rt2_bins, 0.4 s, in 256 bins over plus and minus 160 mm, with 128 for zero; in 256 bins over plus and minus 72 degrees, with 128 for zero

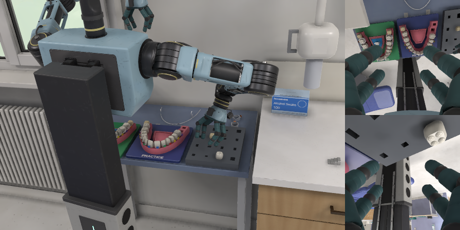R 268 -271 102, -48 25 -84, -46 -89 0, 56, tips 19 -36 131, 19 36 131, -19 35 131, -19 -36 131. L 432 60 480, 0 0 -100, 0 -100 0, 50, tips 19 33 131, 19 -33 131, -19 -33 131, -19 33 131. Base. Camera -851 -679 913, 78 38 -50, 40 -91 -8

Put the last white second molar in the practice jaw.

0 124 107 117 129 130 63 128 128 128 128 128 128 128 128 128 128 128 128 128 128 128 128 128 128 128 140 128 128 128 128 128 128 128 128 128 128 128 128 128 128 128
